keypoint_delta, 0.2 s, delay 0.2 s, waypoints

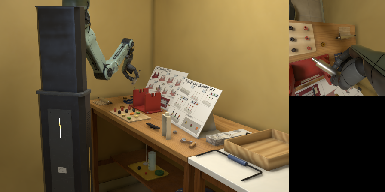R -64 456 2512, 63 76 11, -73 54 43, 18, tips 19 37 148, 30 74 151, 8 75 149, -14 52 68. Base. Camera 1523, 0 23 97, 100 -1 0

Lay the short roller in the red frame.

R538504478494497538514487510t504535485i497478492m499484492r500500500 B500500500
